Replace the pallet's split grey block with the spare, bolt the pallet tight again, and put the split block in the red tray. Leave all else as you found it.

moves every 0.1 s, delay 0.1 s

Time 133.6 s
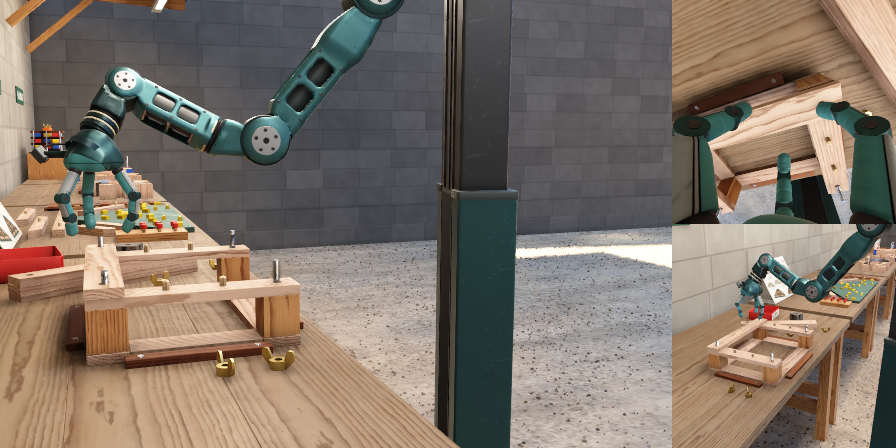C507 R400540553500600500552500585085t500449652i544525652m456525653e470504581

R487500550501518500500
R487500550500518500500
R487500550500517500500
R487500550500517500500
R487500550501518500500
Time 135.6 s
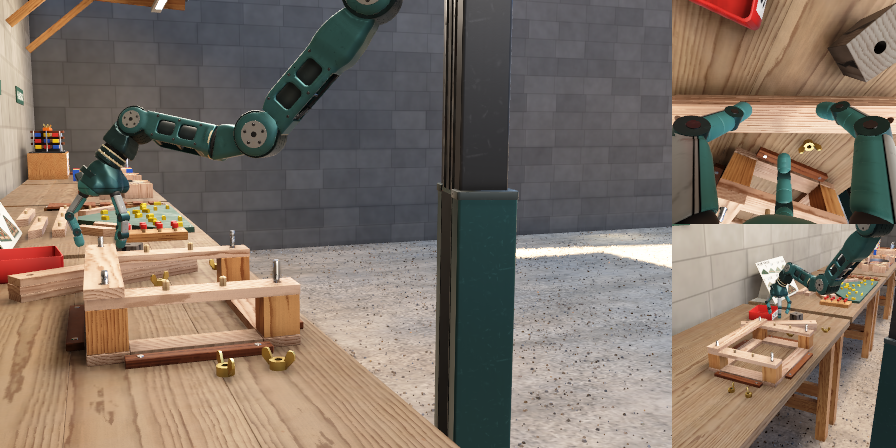C507 R385554609500600500595500533085t500449652i544525652m456525653e466501602

R500529501
R500520500
R500510500
hold
hold
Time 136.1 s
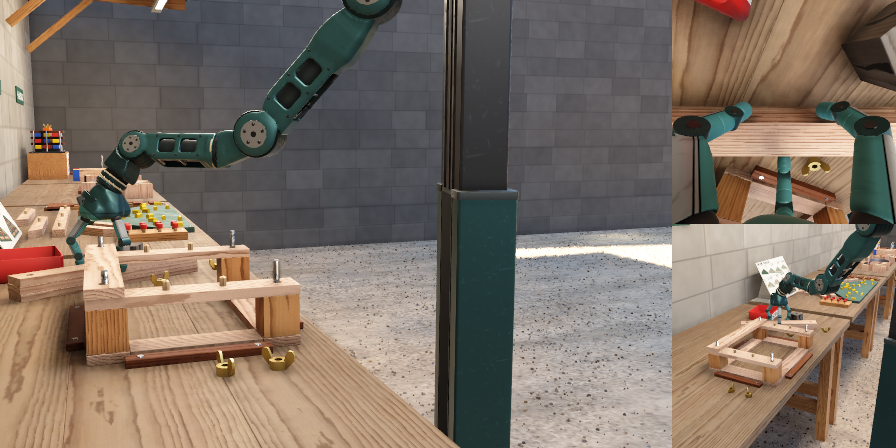C507 R385567609500600500595500532085t500449652i544525652m456525653e466501602

hold
Rt500503500i498499500m502499500
Rt500508500i493496500m507496500
Rt500512500i490494500m510494500
Rt500511500i490494500m510494500
Rt500500499i498499499m503498499
Rt500503498i494497498m509495497
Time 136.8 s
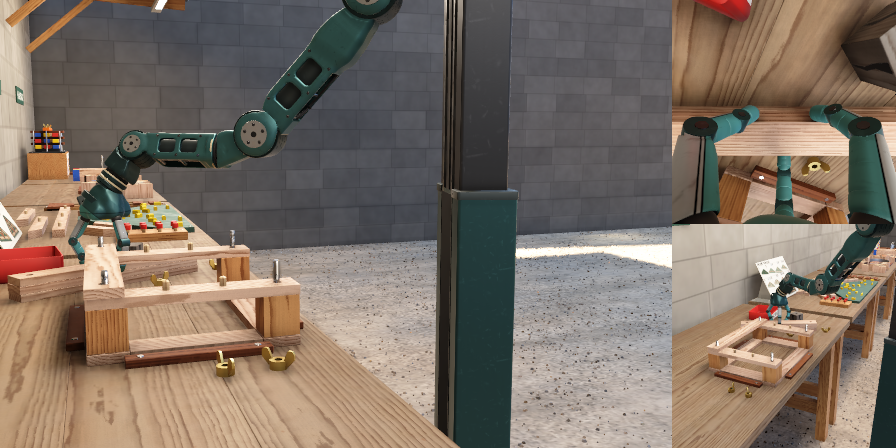C507 R385567609500600500595500532069t500459653i536521653m461522653e466501602

Rt500508498i489494497m516491496
Rt500509498i489494497m516491496
Rt500512498i486492496m518489495
R499500500t500510498
R499499501i488493497
R499494501
